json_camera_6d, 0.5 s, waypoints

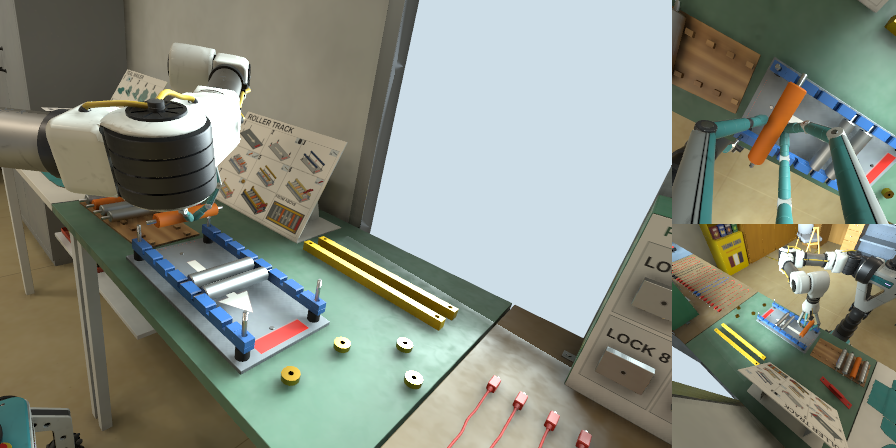R -305 -18 800, -15 91 39, 75 37 -56, 16, tips 0 -33 199, 5 3 198, -3 3 199. Base. Camera 453, 16 -91 -38
{"arm": {"position": [-0.305, -0.018, 0.800], "rotation": [0.649, -0.205, 0.733, 0.745, 0.367, -0.557], "gripper": 0.016, "thumb": [0.000, -0.033, 0.199], "index": [0.005, 0.003, 0.198], "middle": [-0.003, 0.003, 0.199]}, "base": [0.000, 0.000, 0.000]}

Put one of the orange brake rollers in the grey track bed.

{"arm": {"position": [-0.243, 0.044, 0.760], "rotation": [0.666, -0.193, 0.720, 0.729, 0.371, -0.575], "gripper": 0.021, "thumb": [0.000, -0.017, 0.195], "index": [-0.013, -0.008, 0.189], "middle": [0.016, -0.009, 0.189]}, "base": [0.000, 0.000, 0.000]}
